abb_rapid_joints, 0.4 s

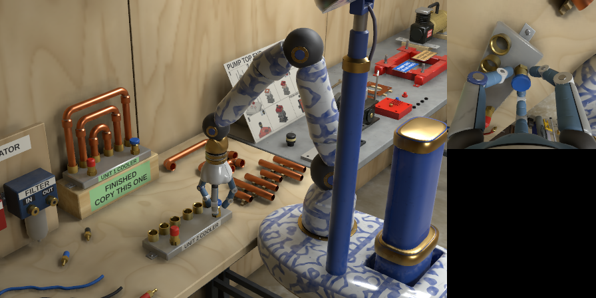R joints -35 10 -11 134 3 36 -163, 346 129 59, 1 0 -100, -100 -8 -1, 33, tips 0 -25 146, 21 12 146, -21 12 147. Torso joints 523. Base. Camera -668 1294 1053, 57 -67 -47, -76 -65 0
MoveAbsJ [-34.8,9.7,-11.0,134.2,2.5,36.0,-162.7], vmax, fine, tool0;
g_MoveTo 32.6;
Set_thumb [0.0,-24.7,146.3];
Set_index [20.7,12.1,146.1];
Set_middle [-21.2,11.8,146.6];
Set_torso [522.7];
Set_base [0.0,0.0,0.0];

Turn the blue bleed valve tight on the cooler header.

MoveAbsJ [-34.4,9.8,-10.7,134.1,2.5,35.9,-164.8], vmax, fine, tool0;
g_MoveTo 21.9;
Set_thumb [0.0,-18.9,146.3];
Set_index [17.7,10.1,146.1];
Set_middle [-14.2,8.2,146.7];
Set_base [-0.1,0.0,0.0];
